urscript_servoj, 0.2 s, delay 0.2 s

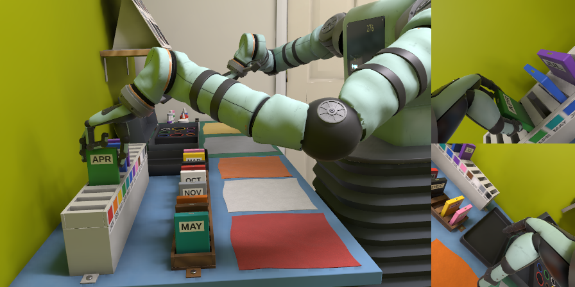R joints 44 67 -37 138 80 -108 104, 415 -215 179, 0 0 -100, 100 0 0, 81, tips 13 -10 103, 18 89 104, 3 90 105. L joints 54 31 -27 81 47 -84 59, 662 187 160, 19 1 -98, -98 0 -19, 35, tips 13 -7 104, 13 -70 105, 5 -37 53. Torso joints 281. Base. Camera 480 829 345, -4 -97 -25, -100 5 -3
servoj([0.7596, 1.1671, -0.6494, 2.4012, 1.3914, -1.8868, 1.8125]) # right
rq_move(0) # right
set_thumb([0.013, -0.010, 0.103]) # right
set_index([0.018, 0.089, 0.104]) # right
set_middle([0.003, 0.090, 0.105]) # right
servoj([0.9382, 0.5455, -0.4724, 1.4143, 0.8141, -1.4605, 1.0319]) # left
rq_move(146) # left
set_thumb([0.013, -0.007, 0.104]) # left
set_index([0.013, -0.070, 0.105]) # left
set_middle([0.005, -0.037, 0.053]) # left
set_torso([0.281])
set_base([0.000, 0.000, 0.0000])

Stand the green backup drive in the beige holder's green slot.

servoj([0.9322, 0.5412, -0.4766, 1.3960, 0.8084, -1.4379, 1.0223]) # left
rq_move(194) # left
set_thumb([0.015, -0.028, 0.102]) # left
set_index([0.015, -0.049, 0.102]) # left
